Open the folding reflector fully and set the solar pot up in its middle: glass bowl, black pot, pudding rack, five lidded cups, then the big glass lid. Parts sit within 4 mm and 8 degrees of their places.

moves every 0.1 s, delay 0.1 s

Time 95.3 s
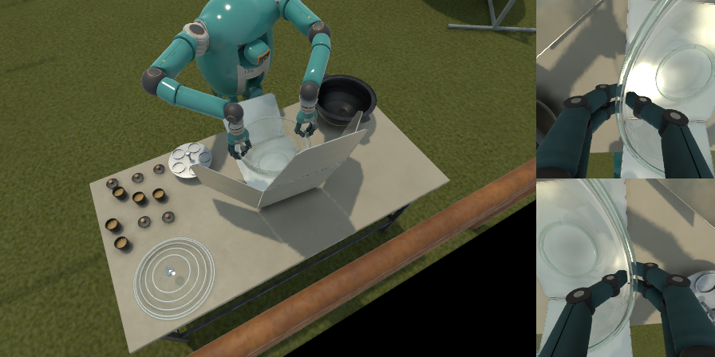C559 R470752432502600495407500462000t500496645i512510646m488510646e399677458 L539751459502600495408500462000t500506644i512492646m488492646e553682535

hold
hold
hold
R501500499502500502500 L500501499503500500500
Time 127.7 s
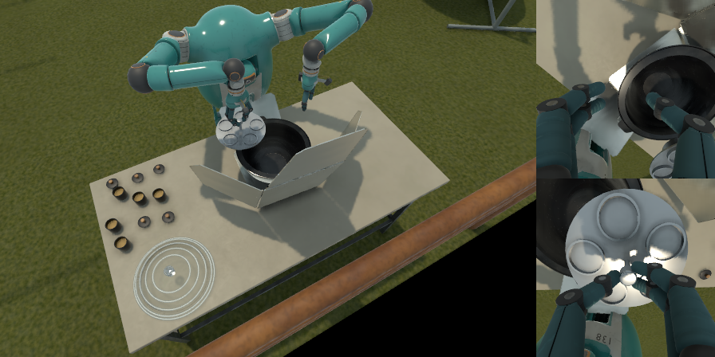C559 R478716447499600501414500449012t500486645i512515646m488515646e404662443 L539716473500600500470500405051t500535646i512467647m488466647e588655530

R555516498499496499500e553510501
R546526498e545515502
R538532499500498499500e536518502
R528538499500498499500
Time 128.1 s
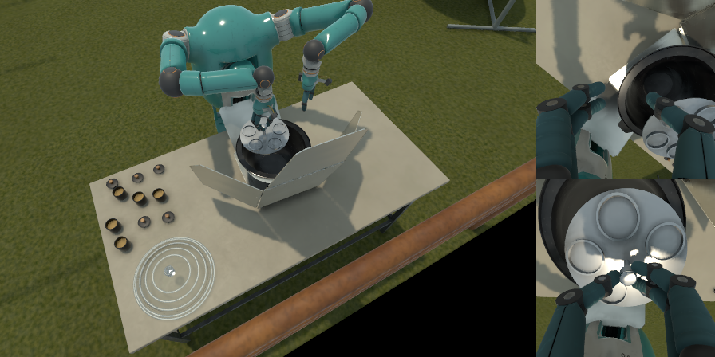C559 R498725446499600500416500446012t500486645i512515646m488515646e421666444 L539716473500600500470500405051t500535646i512467647m488466647e588655530

R519539498
R510538499
R504538500
R501537500
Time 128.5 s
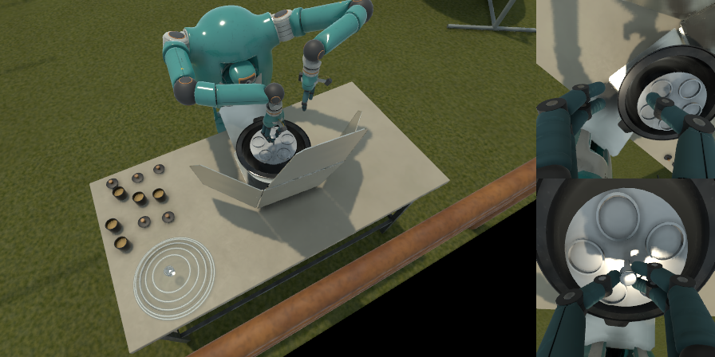C559 R505744446500600500417500445012t500486645i512515646m488515646e431678444 L539716473500600500470500405051t500535646i512467647m488466647e588655530

R501534499
R500526500
R500517500
R500509500
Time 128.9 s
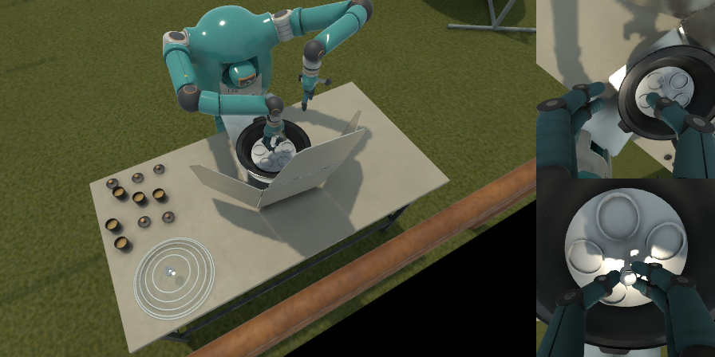C559 R505756446500600500417500445012t500486645i512515646m488515646e432684443 L539716473500600500470500405051t500535646i512467647m488466647e588655530

hold
hold
hold
R500501500499500501500
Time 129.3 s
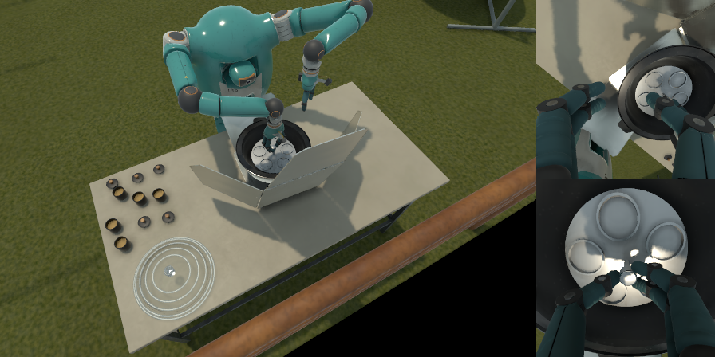C559 R505757446500600500417500445012t500486645i512515646m488515646e432685443 L539716473500600500470500405051t500535646i512467647m488466647e588655530

R500504500497501502500
R501508500
R501511501
R500511501
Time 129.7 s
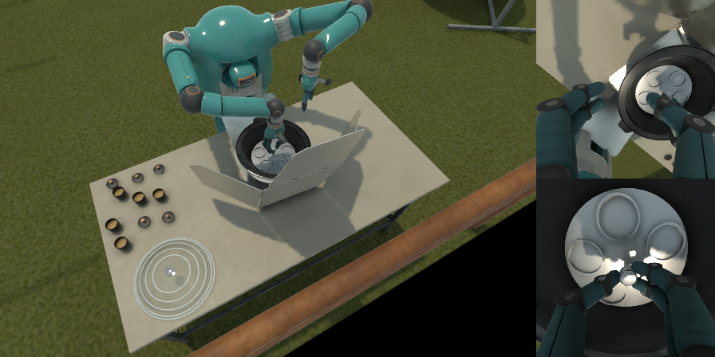C559 R505760446498600497416497445012t500486645i512515646m488515646e433685444 L539716473500600500470500405051t500535646i512467647m488466647e588655530

R499508500
hold
R500501500
hold
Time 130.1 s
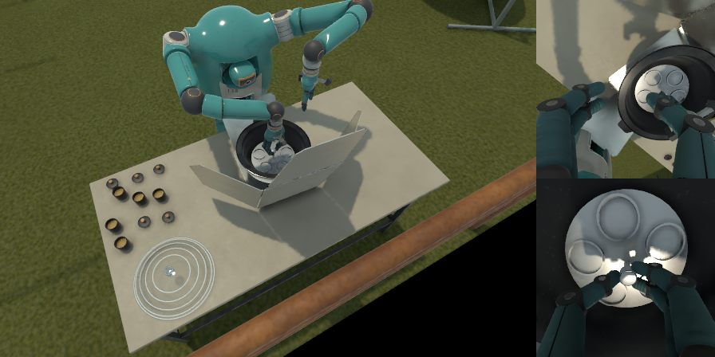C559 R505763446498600497416497445012t500486645i512515646m488515646e433688444 L538716473500600500470500405051t500535646i512467647m488466647e588655530

hold
Rt500507497i500494498m500494498
Rt500501500i500499500m500499500
R500501500t500498500i500502500m500502500
Rt500497500i500503500m500503500
R500501500t500496500i500504500m500504500
Rt500492500i500508500m500508500
Rt500484500i500515500m500516500
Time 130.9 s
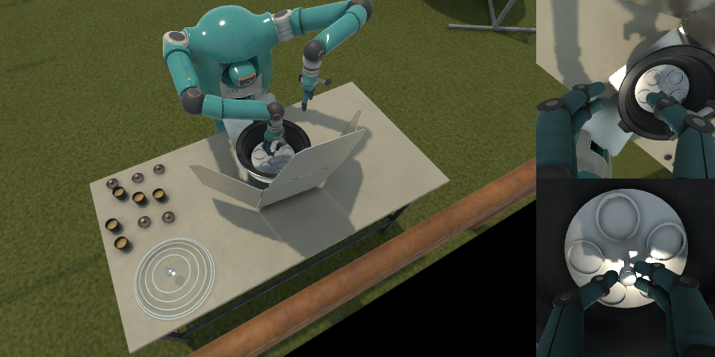C559 R505763446498600497416497445019t500482645i512519647m488518647e433688444 L538716473500600500470500405051t500535646i512467647m488466647e588655530

Rt500478500i500522500m500522500
Rt500478500i500521500m500521500
hold
hold
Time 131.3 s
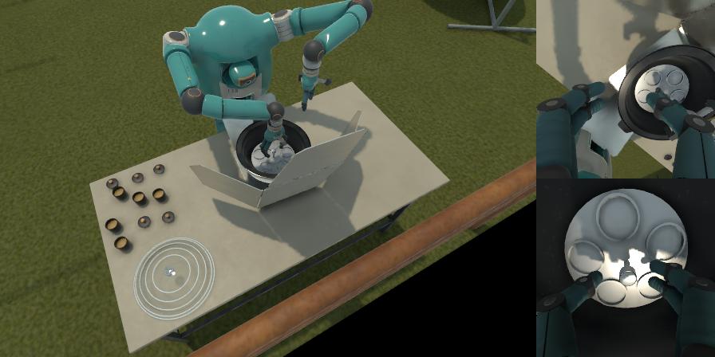C559 R505763446498600497416497445064t500459646i512540647m488540647e433688444 L538716473500600500470500405051t500535646i512467647m488466647e588655530

hold
hold
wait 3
R500496500
R500488500
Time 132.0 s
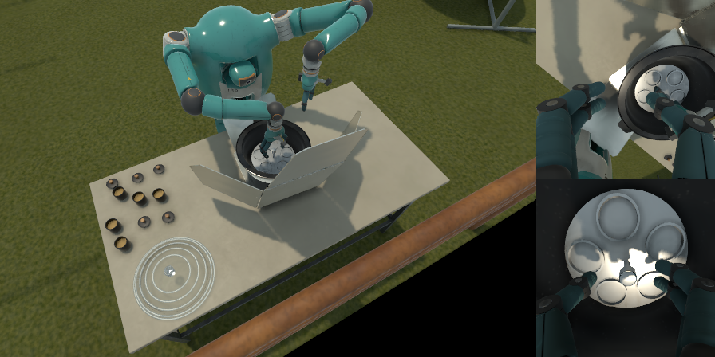C559 R505763446498600497416497445072t500455646i512544647m488544647e433688444 L538716473500600500470500405051t500535646i512467647m488466647e588655530

R496475499
R489461499500502501500
R475458497500505501500
R458465494499509500500
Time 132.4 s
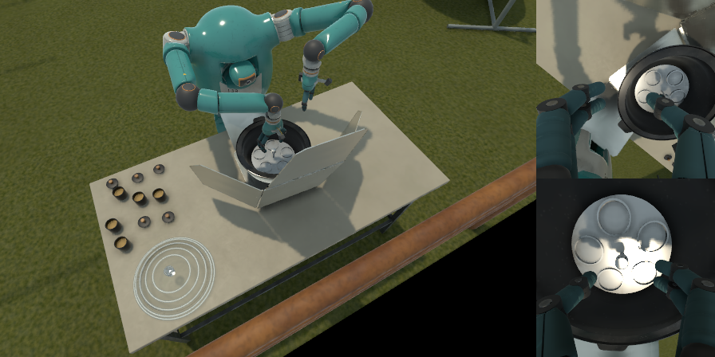C559 R502750445498600497415497447073t500455646i512544647m488544647e431682443 L539716473500600500470500405051t500535646i512467647m488466647e588655530

R444476493499512499500
R439484492499513499500e440483496
R438490492499513500500
R439491491499513501500
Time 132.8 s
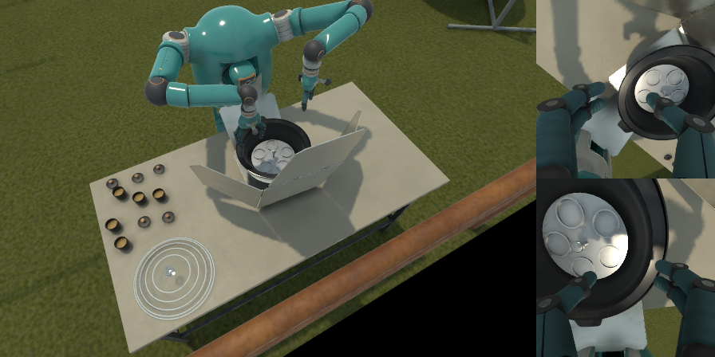C559 R478740442499600495407497463073t500455646i512544647m488544647e407673440 L538716473500600500470500405051t500535646i512467647m488466647e588655530

R438493490499513500500
R438497488499513500500
R438502485499513500500
R440507483499513500500e448498524
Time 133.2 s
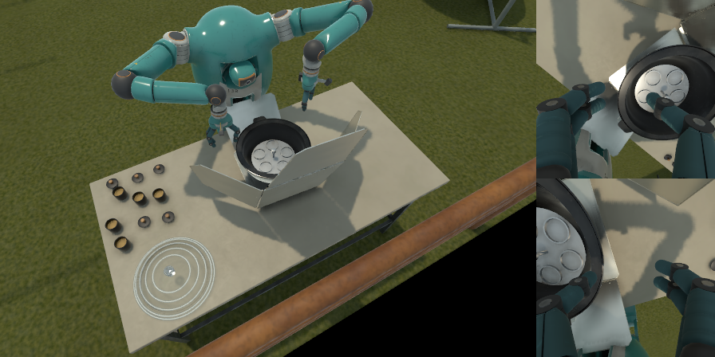C559 R450738438498600493402497483073t500455646i512544647m488544647e380670445 L538716473500600500470500405051t500535646i512467647m488466647e588655530

R442512481499513500500e454498526
R443516479499513500500
R446521477498513500500
R449525475498512500500
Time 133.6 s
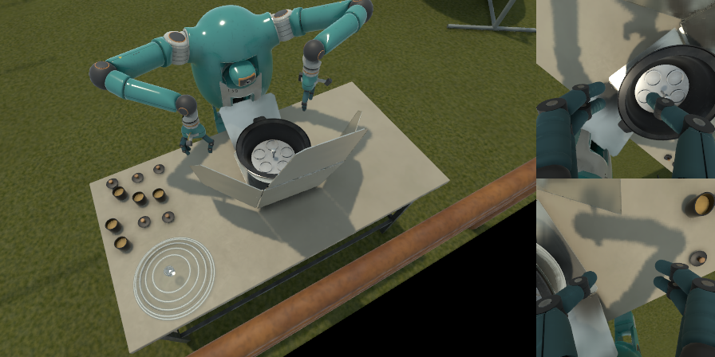C559 R424744430497600492400498503073t500455646i512544647m488544647e358670457 L539716473500600500470500405051t500535646i512467647m488466647e588655530

R450528474499512500500
R452530473498512499500
R453531473498511499500
R452532473498511500500
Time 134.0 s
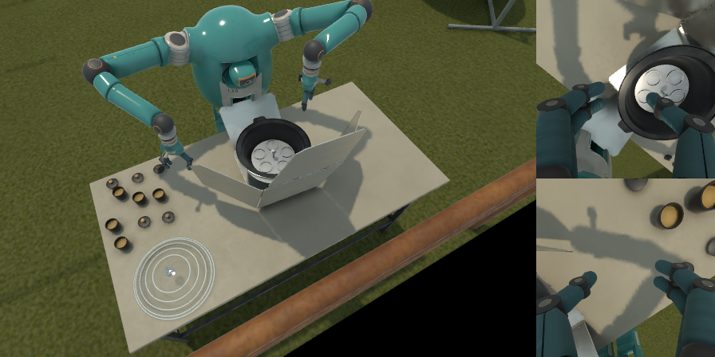C559 R402757418497599490402499521073t500455646i512544647m488544647e348673466 L539716473500600500470500405051t500535646i512467647m488466647e588655530

R454531474498511500500e495506504
R457529476498511500500
R466522480499509500500
R477516487499506500500
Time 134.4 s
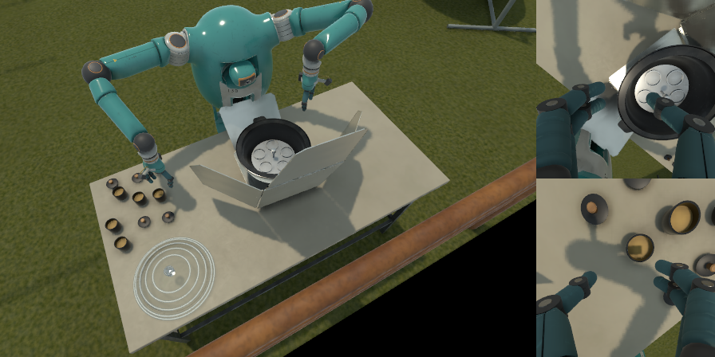C559 R382770408495599489407500537073t500455646i512544647m488544647e345676468 L538716473500600500470500405051t500535646i512467647m488466647e588655530

R488508493
R495502498
hold
hold
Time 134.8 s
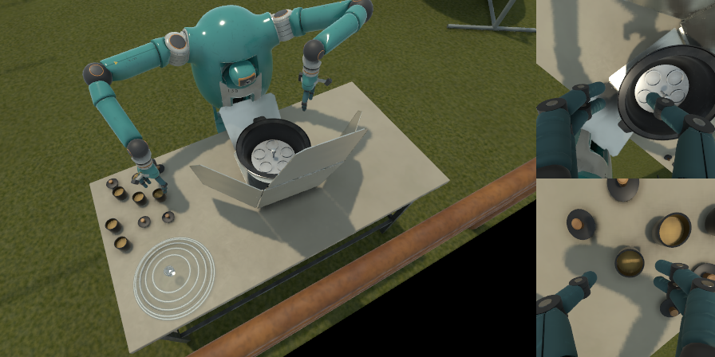C559 R377773405495599489408500540073t500455646i512544647m488544647e345678467 L538716473500600500470500405051t500535646i512467647m488466647e588655530

hold
R499511500t500505500i500495500m500495500
R498522500
R498529500t500505500m500495500
R499531500t500505500i500495500m500495500
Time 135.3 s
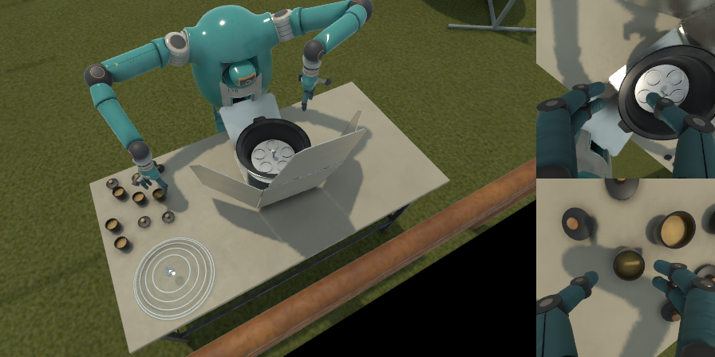C559 R376777405495599489408500540067t500458646i512542647m488541647e346680466 L539716473500600500470500405051t500535646i512467647m488466647e588655530

R499526500t500505500i500495500m500495500
R500518500500501500500t500505500i500495500m500495500
R500510500t500505500i500495500m500495500
R499504501500500500500t500505500i500495500m500495500
